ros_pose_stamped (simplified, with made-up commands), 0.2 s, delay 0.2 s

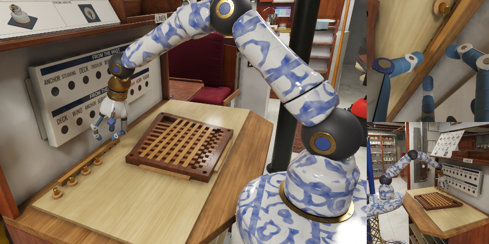R 680 -42 87, 33 0 -94, 94 0 33, 42, tips 0 -15 147, 31 18 147, -31 18 147. Base. Camera 150 550 487, 37 -83 -43, -92 -39 -2
pose: {position: {x: 0.6796, y: -0.0425, z: 0.0874}, orientation: {x: 0.697, y: 0.697, z: 0.118, w: 0.120}}
gripper: {position: 0.0419}
thumb: {thumb_x: 0.0000, thumb_y: -0.0153, thumb_z: 0.1468}
index: {index_x: 0.0313, index_y: 0.0179, index_z: 0.1465}
middle: {middle_x: -0.0305, middle_y: 0.0179, middle_z: 0.1466}
base: {forward: 0.0000, left: 0.0000, turn_left: 0.000}

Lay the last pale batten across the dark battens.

pose: {position: {x: 0.6794, y: -0.0434, z: 0.0875}, orientation: {x: 0.698, y: 0.697, z: 0.119, w: 0.119}}
index: {index_x: 0.0310, index_y: 0.0185, index_z: 0.1465}
middle: {middle_x: -0.0307, middle_y: 0.0181, middle_z: 0.1466}
base: {forward: -0.0019, left: 0.0340, turn_left: 0.001}
